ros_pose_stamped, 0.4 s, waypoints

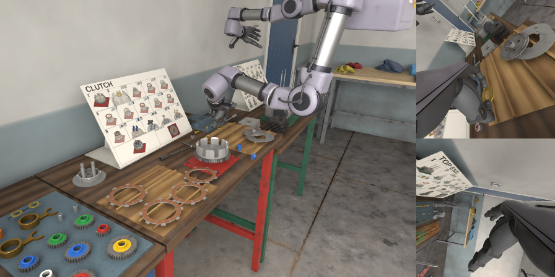R 643 -365 339, -59 -67 -45, 68 -71 16, 96, tips 15 -12 123, 26 105 124, 5 106 125, -16 106 122, -40 102 103. L 446 220 59, 20 5 -98, -32 95 -2, 18, tips 16 -23 109, 23 -68 110, 5 -45 63, -12 -42 57, -28 -39 51. Base. Camera -244 1084 492, 60 -70 -40, -75 -66 2
right_pose: {position: {x: 0.6429, y: -0.3651, z: 0.3387}, orientation: {x: 0.804, y: 0.277, z: -0.457, w: 0.260}}
right_gripper: {position: 0.0960}
right_thumb: {thumb_x: 0.0150, thumb_y: -0.0121, thumb_z: 0.1231}
right_index: {index_x: 0.0259, index_y: 0.1054, index_z: 0.1244}
right_middle: {middle_x: 0.0050, middle_y: 0.1063, middle_z: 0.1253}
right_ring: {ring_x: -0.0161, ring_y: 0.1062, ring_z: 0.1217}
right_little: {little_x: -0.0397, little_y: 0.1020, little_z: 0.1032}
left_pose: {position: {x: 0.4457, y: 0.2200, z: 0.0595}, orientation: {x: -0.160, y: 0.982, z: 0.008, w: 0.101}}
left_gripper: {position: 0.0176}
left_thumb: {thumb_x: 0.0158, thumb_y: -0.0234, thumb_z: 0.1086}
left_index: {index_x: 0.0228, index_y: -0.0675, index_z: 0.1099}
left_middle: {middle_x: 0.0050, middle_y: -0.0446, middle_z: 0.0631}
left_ring: {ring_x: -0.0117, ring_y: -0.0421, ring_z: 0.0566}
left_little: {little_x: -0.0276, little_y: -0.0394, little_z: 0.0512}
base: {forward: 0.0000, left: 0.0000, turn_left: 0.000}

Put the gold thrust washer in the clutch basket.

right_pose: {position: {x: 0.6426, y: -0.3647, z: 0.3383}, orientation: {x: 0.804, y: 0.278, z: -0.457, w: 0.260}}
right_thumb: {thumb_x: 0.0150, thumb_y: -0.0120, thumb_z: 0.1231}
left_pose: {position: {x: 0.3983, y: 0.2938, z: 0.0879}, orientation: {x: -0.290, y: 0.952, z: 0.022, w: 0.100}}
left_gripper: {position: 0.0023}
left_thumb: {thumb_x: 0.0158, thumb_y: -0.0304, thumb_z: 0.1066}
left_index: {index_x: 0.0223, index_y: -0.0600, index_z: 0.1064}
left_middle: {middle_x: 0.0050, middle_y: -0.0441, middle_z: 0.0631}
left_ring: {ring_x: -0.0116, ring_y: -0.0421, ring_z: 0.0566}
left_little: {little_x: -0.0276, little_y: -0.0404, little_z: 0.0512}
base: {forward: 0.0000, left: 0.0001, turn_left: 0.000}
